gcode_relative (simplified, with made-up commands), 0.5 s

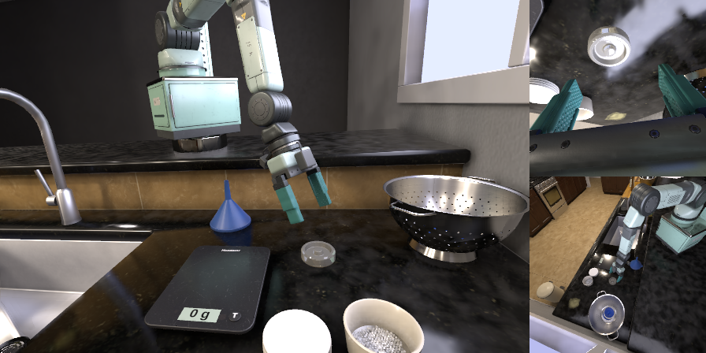R 561 -9 104, 42 8 -90, -17 98 1, 94. Camera 909 -370 315, -78 56 -27, 60 80 -6

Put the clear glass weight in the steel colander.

G91 G1 X1.4 Y-6.8 Z-16.9 A-0.3 B0.1 C-0.1 S94.0
